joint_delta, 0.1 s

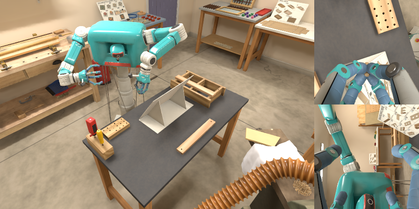R joints 50 22 -25 76 -52 81 -24, 445 -11 346, -41 91 1, -65 -29 -70, 92, tips 0 -53 123, 53 0 123, 0 53 123, -53 0 123. L joints 106 68 -106 92 -64 57 -65, 544 276 306, 22 -22 -95, -21 -96 17, 2, tips 0 8 122, 7 0 123, 0 -8 123, -8 0 123. Torso joints 495. Base. Camera 1493 502 1033, -75 -10 -65, -13 99 1

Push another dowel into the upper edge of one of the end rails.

R500500500500500500500499t500500500i500500500m500500500r499500500 L473558514461501517412498t500489493i482500488m499518489r520500487 B500500500
